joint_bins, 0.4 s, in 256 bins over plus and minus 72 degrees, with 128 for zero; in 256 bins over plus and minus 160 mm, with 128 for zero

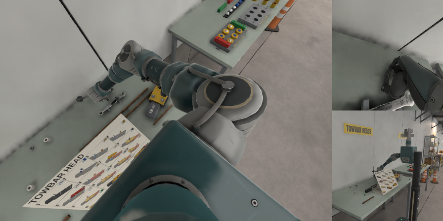R joints 69 11 -120 56 -136 55 -70, 642 -82 6, -1 -1 -100, 86 -51 -1, 9, tips 18 30 107, 18 63 108, 6 45 64, -10 42 58, -22 42 53. Torso joints 888. Base. Head -49 69. Camera 92 -45 733, 23 -27 -93, -76 -65 0

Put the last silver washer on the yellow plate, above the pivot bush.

135 142 129 152 127 143 143 0 128 128 128 128 128 128 128 128 128 128 128 128 128 128 128 128 128 128 128 128 128
